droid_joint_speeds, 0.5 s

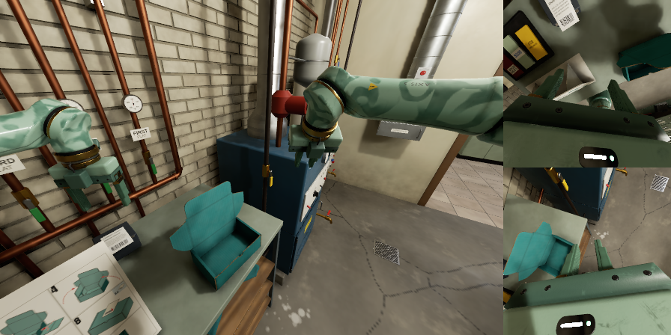R joints 123 24 -102 87 -117 93 35, 572 -104 1266, 48 0 -88, 1 -100 1, 28. L joints 130 67 -117 97 -115 115 5, 443 416 1189, 3 1 -100, 28 -96 0, 83. Torso joints 412. Base. Head 5 28. Camera 134 8 1477, 88 8 -47, 9 -100 0

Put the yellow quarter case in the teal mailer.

[0.00, 0.00, 0.00, 0.00, 0.00, 0.00, 0.00, 0.75, 0.05, 0.46, -0.11, -0.37, -0.37, 0.15, -0.05, 0.25, 0.000, 0.000, 0.000, 0.000, 0.00, 0.00]
